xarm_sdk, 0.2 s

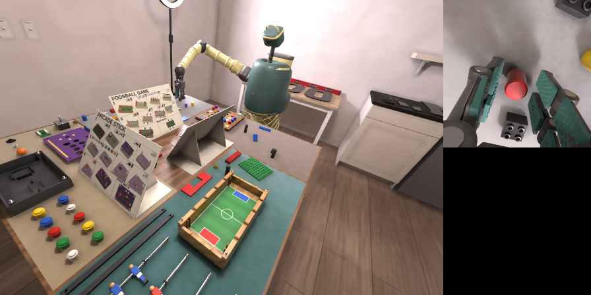R 721 -444 38, 1 0 -100, 26 -97 0, 42. Base. Camera 1702 946 667, -64 -52 -56, -69 71 13
arm.set_servo_cartesian([721.1, -443.7, 38.2, -179.9, -0.4, 14.9])
arm.set_gripper_position(317)
base.move(0.0, 0.0, 0.0)

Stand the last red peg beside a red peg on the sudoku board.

arm.set_servo_cartesian([720.7, -443.4, 38.6, -179.7, -0.8, 14.9])
arm.set_gripper_position(127)
